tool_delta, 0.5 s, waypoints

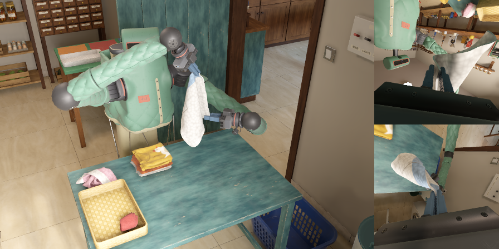R 35 670 1467, 49 82 29, 45 -52 72, 3. L 88 918 1511, -96 4 28, -28 0 -96, 14. Base. Camera 1282, 0 54 84, 100 1 0

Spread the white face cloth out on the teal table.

R500500500500499501499 L500501500500500500497 B500500501
